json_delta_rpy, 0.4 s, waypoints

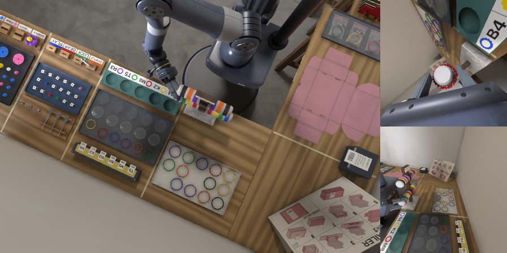R 343 -158 132, 58 76 -28, -43 1 -90, 63. Base. Camera 512 -11 1108, -6 -4 -100, -41 91 -1

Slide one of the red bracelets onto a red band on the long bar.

{"arm": {"position": {"x": 0.3, "y": 41.3, "z": 0.5}, "rotation": {"roll": -0.2, "pitch": 0.3, "yaw": 0.4}, "grip": 0.52}}
